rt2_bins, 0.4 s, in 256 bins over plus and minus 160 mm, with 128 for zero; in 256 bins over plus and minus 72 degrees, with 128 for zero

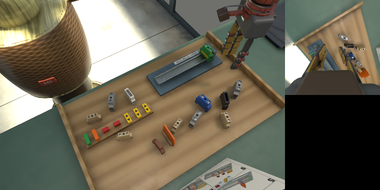R 426 617 139, -1 0 -100, 96 -26 -1, 48. Camera 738 235 644, -48 12 -87, 33 94 -5

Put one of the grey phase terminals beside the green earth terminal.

0 170 136 101 128 128 93 162
